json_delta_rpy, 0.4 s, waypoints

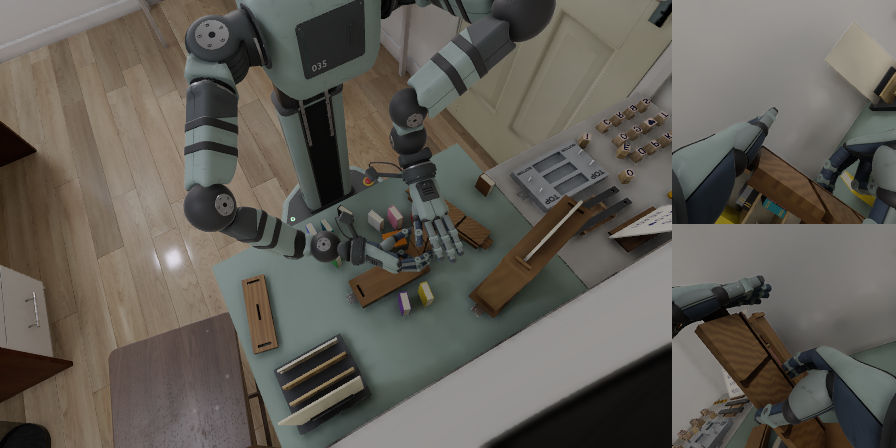R 497 -13 132, 0 100 -5, 100 1 4, 52, tips 13 8 106, 17 73 106, 2 72 108, -8 36 47. L 522 -14 197, 46 -9 -89, -86 19 -47, 25, tips 47 -87 62, 22 -122 80, 3 -129 86, -15 -122 82. Base. Camera 744 -269 891, -44 14 -89, 47 88 -9

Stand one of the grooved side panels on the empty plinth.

{"right": {"position": {"x": -0.1, "y": -0.7, "z": -0.3}, "rotation": {"roll": -0.1, "pitch": 0.1, "yaw": 0.0}, "grip": 0.71, "thumb": {"thumb_x": 0.3, "thumb_y": -3.6, "thumb_z": 0.0}, "index": {"index_x": 0.1, "index_y": 3.5, "index_z": 0.0}, "middle": {"middle_x": -0.4, "middle_y": 3.5, "middle_z": -0.4}, "ring": {"ring_x": 0.0, "ring_y": 0.1, "ring_z": 0.0}}, "left": {"position": {"x": -0.5, "y": 0.1, "z": -5.3}, "rotation": {"roll": -0.6, "pitch": 0.1, "yaw": -0.6}, "grip": 0.30, "thumb": {"thumb_x": -2.2, "thumb_y": -0.4, "thumb_z": 0.5}, "index": {"index_x": 0.0, "index_y": 0.7, "index_z": 0.4}, "middle": {"middle_x": 0.0, "middle_y": -0.1, "middle_z": -0.1}}, "base": {"forward": 0.1, "left": -1.0, "turn_left": 0.0}}
